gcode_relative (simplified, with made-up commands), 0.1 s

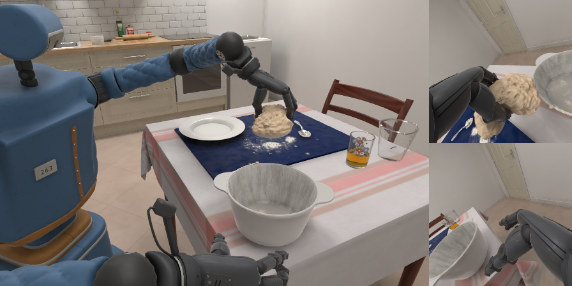R 800 -176 104, 0 89 -46, 99 -6 -11, 96, tips 17 -9 123, 29 103 125, 6 103 125, -18 103 121. L 776 193 202, 10 0 -99, -98 -16 -10, 45, tips 17 -14 124, 26 -77 125, 6 -76 125, -16 -83 121. Camera 874 -521 481, -32 84 -44, 94 34 -2

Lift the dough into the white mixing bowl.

T1 G91 G1 X0.5 Y0.7 Z-1.0
T2 G91 G1 X4.6 Y-21.9 Z-0.1 A0.1 B-0.6 C-3.1 S30.3
T2 M100 (index) -0.1 -1.2 0.6
